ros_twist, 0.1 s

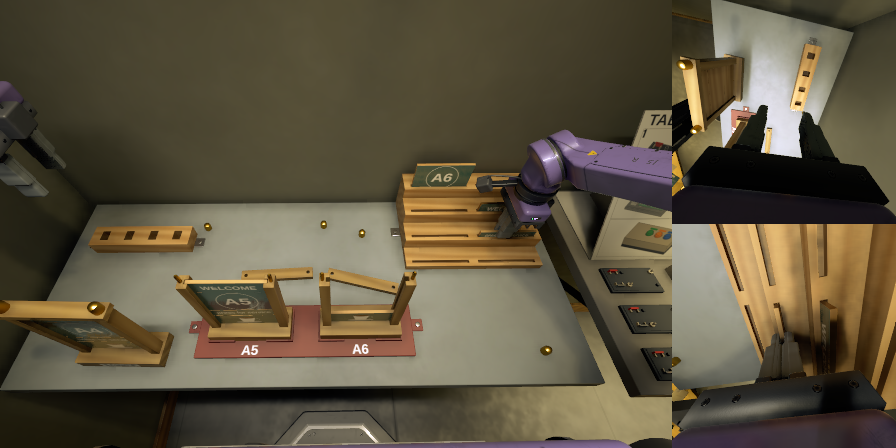R 521 -373 66, 0 0 -100, 100 -1 0, 5. L 472 428 302, 0 0 -100, 100 0 0, 46. Head -1 54. Camera 123 -1 656, 58 -1 -81, -2 -100 0

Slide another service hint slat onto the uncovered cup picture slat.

right_twist: {linear: {x: -0.010, y: 0.020, z: 0.120}, angular: {x: 0.00, y: 0.00, z: 0.00}}
right_gripper: {position: 0.000}
left_twist: {linear: {x: 0.000, y: 0.000, z: 0.000}, angular: {x: 0.00, y: 0.00, z: 0.00}}
left_gripper: {position: 0.046}
head: {pan: 0.00, tilt: 0.00}
